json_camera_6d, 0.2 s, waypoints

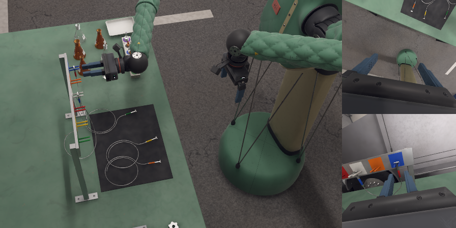R -338 -172 1755, -97 16 -16, -23 -78 58, 28. L 208 -95 1543, -3 60 80, -34 -76 56, 110. Camera 1631, 3 -60 -80
{"right": {"position": [-0.338, -0.172, 1.755], "rotation": [0.029, -0.602, -0.798, -0.227, -0.781, 0.581], "gripper": 0.028}, "left": {"position": [0.208, -0.095, 1.543], "rotation": [-0.940, 0.256, -0.226, -0.341, -0.758, 0.556], "gripper": 0.110}}

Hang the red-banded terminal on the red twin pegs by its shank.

{"right": {"position": [-0.371, -0.165, 1.751], "rotation": [0.029, -0.602, -0.798, -0.226, -0.782, 0.581], "gripper": 0.028}, "left": {"position": [0.208, -0.095, 1.543], "rotation": [-0.940, 0.256, -0.227, -0.341, -0.758, 0.557], "gripper": 0.110}}
